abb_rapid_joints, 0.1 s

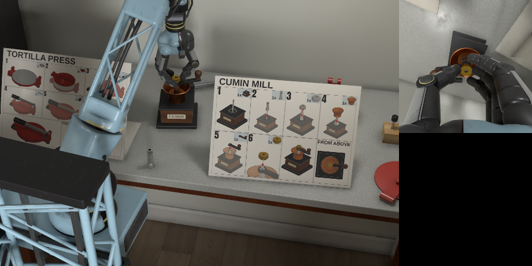R joints 29 32 38 104 -24 52 -100, 701 -2 168, 1 1 -100, -49 87 0, 22, tips 0 -22 175, 30 13 176, 0 24 179, -30 14 176. Torso joints 527. Camera -782 -582 1237, 73 25 -63, 32 -95 0
MoveAbsJ [29.4,31.6,38.3,104.4,-24.0,51.9,-99.6], vmax, fine, tool0;
g_MoveTo 22.0;
Set_thumb [0.0,-21.8,175.4];
Set_index [30.3,13.2,176.0];
Set_middle [0.0,23.5,178.6];
Set_ring [-30.3,14.1,175.8];
Set_torso [527.1];

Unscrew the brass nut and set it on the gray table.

MoveAbsJ [33.2,33.3,44.0,104.6,-28.5,53.3,-120.4], vmax, fine, tool0;
g_MoveTo 7.3;
Set_thumb [0.0,-12.8,171.5];
Set_index [30.3,14.0,176.1];
Set_middle [0.0,12.8,175.4];
Set_ring [-30.3,14.9,175.9];
